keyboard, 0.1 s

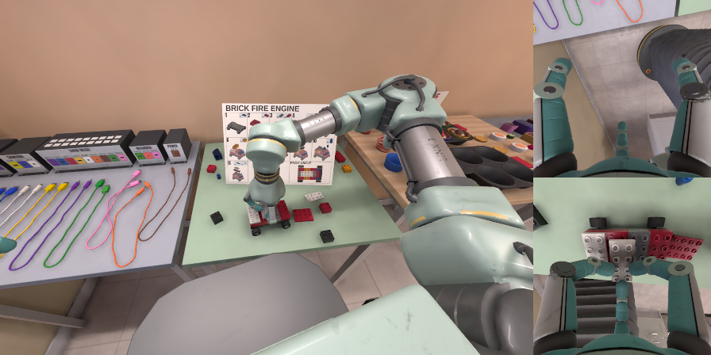R 2 447 303, 0 100 0, 96 0 -27, 23, tips 0 -20 132, 17 9 132, -17 9 132. L -433 237 67, 0 100 0, 88 0 47, 142, tips 0 82 147, 71 -41 147, -71 -41 147. Base. Head -18 45. Camera 527, 0 71 71, 100 0 0

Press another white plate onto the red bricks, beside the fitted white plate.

R> x3
